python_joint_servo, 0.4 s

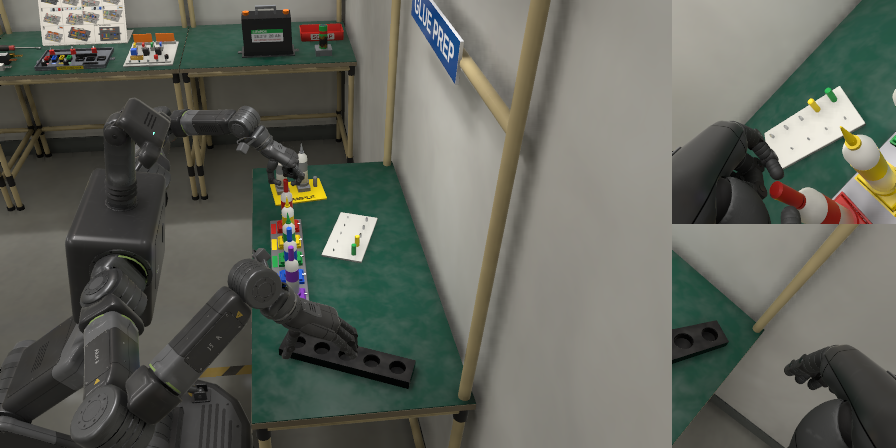R joints 126 81 -86 115 88 -83 29, 450 -368 1023, 0 0 -100, 100 9 0, 96, tips 15 -12 123, 21 106 124, 4 106 125, -13 107 122, -28 104 102. L joints 141 97 -118 127 82 -65 19, 416 368 910, 5 -2 -100, -97 25 -5, 15, tips 18 -25 108, 18 -67 108, 7 -44 66, -10 -42 59, -22 -41 53. Torso joints 179. Base. Camera 401 -1154 1898, 8 80 -60, 99 -10 0
right.servo_j([2.207, 1.412, -1.504, 2.002, 1.545, -1.453, 0.513])
right.gripper.move(0.096)
right.move_thumb(0.015, -0.012, 0.123)
right.move_index(0.021, 0.106, 0.124)
right.move_middle(0.004, 0.106, 0.125)
right.move_ring(-0.013, 0.107, 0.122)
right.move_little(-0.028, 0.104, 0.102)
left.servo_j([2.454, 1.687, -2.053, 2.217, 1.435, -1.132, 0.332])
left.gripper.move(0.015)
left.move_thumb(0.018, -0.025, 0.108)
left.move_index(0.018, -0.067, 0.108)
left.move_middle(0.007, -0.044, 0.066)
left.move_ring(-0.010, -0.042, 0.059)
left.move_little(-0.022, -0.041, 0.053)
torso.move(0.179)
base.move(0.000, 0.000, 0.000)

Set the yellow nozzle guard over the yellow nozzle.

left.gripper.move(0.014)
left.move_thumb(0.017, -0.027, 0.106)
left.move_index(0.017, -0.068, 0.108)
left.move_middle(0.007, -0.043, 0.074)
left.move_ring(-0.010, -0.041, 0.065)
left.move_little(-0.022, -0.040, 0.057)
